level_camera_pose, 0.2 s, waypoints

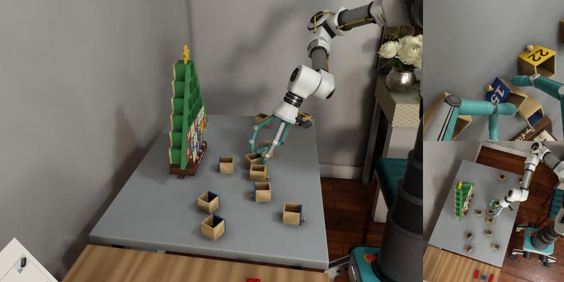R 143 627 1053, -46 87 -19, -80 -50 -33, 58, tips 0 30 179, 33 19 199, -33 19 199. Camera 653, -2 47 88, 100 5 0
R536657513454587481420450467058t500500500i500500500m500500500

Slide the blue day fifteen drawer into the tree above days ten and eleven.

R536657513454587481420450467048i493496500m506497501
